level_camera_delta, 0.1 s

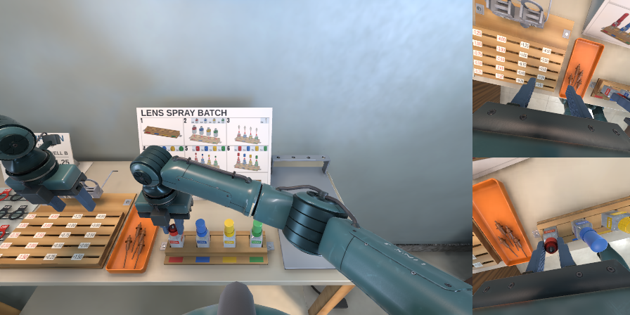R -157 473 287, 0 100 -2, 100 0 -4, 24. L -377 400 302, -1 99 10, 100 1 2, 60. Base. Head 0 40. Camera 1363, 0 64 76, 100 0 0

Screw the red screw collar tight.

R500501500500551499492 L500500500 B500500500 E499500
